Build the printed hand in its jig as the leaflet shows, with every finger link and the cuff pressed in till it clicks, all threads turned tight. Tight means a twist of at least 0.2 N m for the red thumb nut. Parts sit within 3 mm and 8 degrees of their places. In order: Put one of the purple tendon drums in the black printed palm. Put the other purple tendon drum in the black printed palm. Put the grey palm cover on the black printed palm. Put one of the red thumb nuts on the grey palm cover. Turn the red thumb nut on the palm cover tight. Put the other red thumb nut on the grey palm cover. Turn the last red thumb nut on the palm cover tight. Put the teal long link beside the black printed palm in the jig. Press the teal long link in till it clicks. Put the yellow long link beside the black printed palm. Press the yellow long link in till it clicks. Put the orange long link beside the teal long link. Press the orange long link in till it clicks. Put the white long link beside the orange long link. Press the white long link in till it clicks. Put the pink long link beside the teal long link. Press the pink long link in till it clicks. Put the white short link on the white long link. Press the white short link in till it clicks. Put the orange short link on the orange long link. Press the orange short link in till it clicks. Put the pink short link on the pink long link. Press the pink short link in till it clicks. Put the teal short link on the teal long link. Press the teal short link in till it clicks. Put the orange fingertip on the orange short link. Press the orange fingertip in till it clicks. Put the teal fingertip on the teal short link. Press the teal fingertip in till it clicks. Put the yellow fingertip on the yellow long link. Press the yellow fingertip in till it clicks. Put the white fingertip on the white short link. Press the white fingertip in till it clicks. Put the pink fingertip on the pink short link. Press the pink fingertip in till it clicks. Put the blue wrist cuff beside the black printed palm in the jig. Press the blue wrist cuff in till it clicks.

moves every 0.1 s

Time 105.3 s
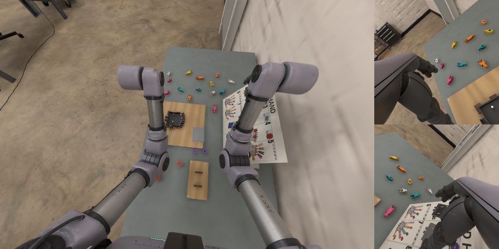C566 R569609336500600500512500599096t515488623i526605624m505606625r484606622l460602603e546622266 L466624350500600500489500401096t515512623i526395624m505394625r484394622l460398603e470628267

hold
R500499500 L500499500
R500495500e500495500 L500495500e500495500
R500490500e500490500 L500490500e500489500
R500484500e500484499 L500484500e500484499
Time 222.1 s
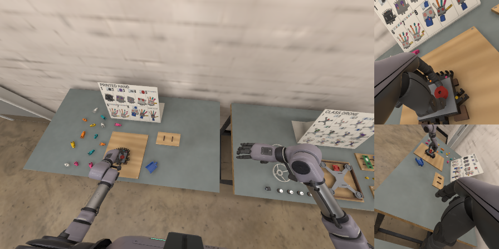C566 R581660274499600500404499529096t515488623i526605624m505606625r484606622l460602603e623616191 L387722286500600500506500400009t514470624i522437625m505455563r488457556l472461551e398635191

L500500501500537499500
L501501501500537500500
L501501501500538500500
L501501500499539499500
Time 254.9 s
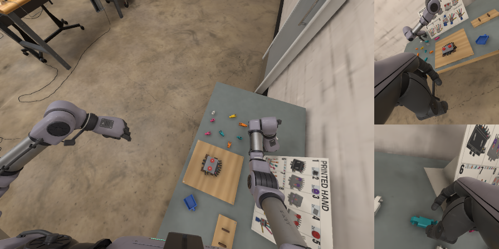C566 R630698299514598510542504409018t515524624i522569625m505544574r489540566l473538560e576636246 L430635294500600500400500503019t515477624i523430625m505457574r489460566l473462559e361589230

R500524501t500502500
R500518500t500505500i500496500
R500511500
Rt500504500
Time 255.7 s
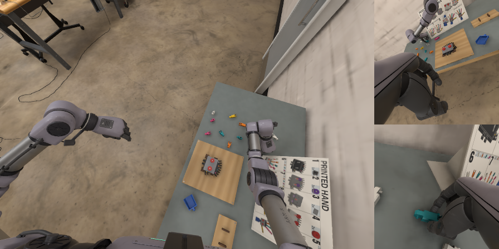C566 R630705299514598511542504409006t515532625i522562626m505544574r489540566l473538560e575634248 L430635294500600500400500503019t515477624i523430625m505457574r489460566l473462559e361589230

Rt500499500i500499500
Rt501505498i500495498m500500499r500500499l500500499
R500499500t501510497i499490497m500500497r500500497l500500497
R499490500t502515495i499487495
R498479498500498500500m500500497r500500497
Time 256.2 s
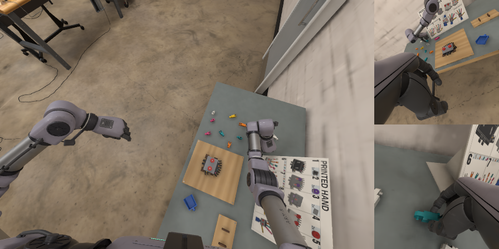C566 R630702299514598511542504409004t514534624i522560625m505544572r489540563l473538557e576635248 L430635294500600500400500503019t515477624i523430625m505457574r489460566l473462559e361589230

R495472491501492501500m500500497r500500497l500500498
R489471482502485502500m500500497l500500498
R481479469502476503500m500500497r500500497l500500498
R475489460503468505500i499487495m500500497r500500497l500500498
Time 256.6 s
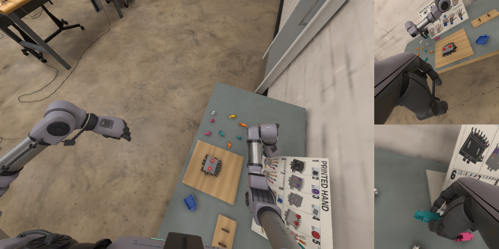C566 R624692290507598516564508424003t514534624i522561625m505544568r489540560l473538555e574644230 L430635294500600500400500503019t515477624i523430625m505457574r489460566l473462559e361589230

R471495454503463506500
R470497453502461506500m500500497r500501498l500501498
R470498454502460507500
R470498455501460507500m500500497r500501498l500501498
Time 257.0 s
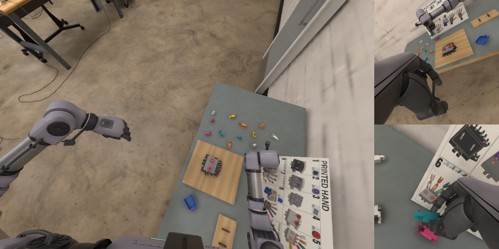C566 R611691271488598518594518470003t514534624i522560625m505544565r488541558l473538553e572649195 L430635294500600500400500503019t515477624i523430625m505457574r489460566l473462559e361589230

R469497454500460507500
R469497455499461507500
R469498457498461508500m500501499r500502499l500501499
R470498458497461507500
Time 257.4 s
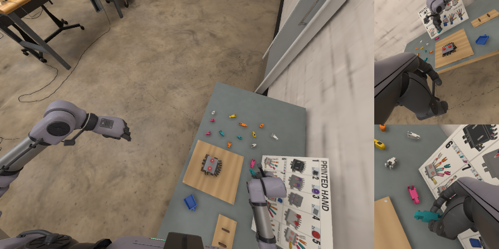C566 R597689252472596504593526524004t514534624i522560625m505545563r488542556l472539552e575641165 L430635294500600500400500503019t515477624i523430625m505457574r489460566l473462559e361589230

R472498461497464506500
R475498466497470505500
R483499477498479504500
R489500487498487503500
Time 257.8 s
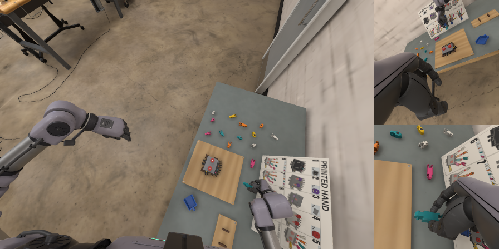C566 R588689239468594488576533556004t514534624i522560625m505545563r488543556l472540551e579629149 L430635294500600500400500503019t515477624i523430625m505457574r489460566l473462559e361589230

R495500494499494502500
hold
hold
hold
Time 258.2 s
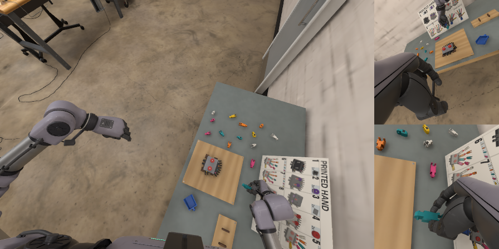C566 R587688238467594487574534559004t514534624i522560625m505545563r488543556l472540551e581627147 L430635294500600500400500503019t515477624i523430625m505457574r489460566l473462559e361589230

B500501501
Rt504513496l500501499 B503509507
B508524517
B512538528
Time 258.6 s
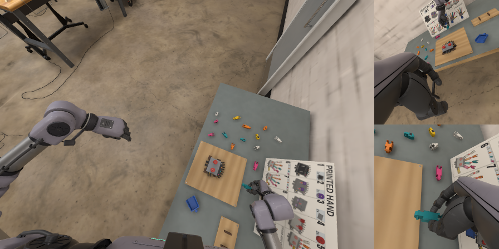C566 R587688238467594487574534559004t515534624i522560625m505545563r488543556l472541551e582627146 L430635294500600500400500503019t515477624i523430625m505457574r489460566l473462559e363589231

B514546534
B514546534
B511537527
B507521516
